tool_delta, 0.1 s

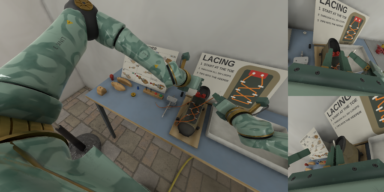R 337 359 343, 4 26 97, 87 47 -16, 3. L 244 318 388, 75 52 42, 60 -25 -76, 20. Base. Camera 573, 0 72 69, 100 0 0

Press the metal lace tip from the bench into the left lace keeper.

R507509491486516515497 L488474490519490492497 B500500500
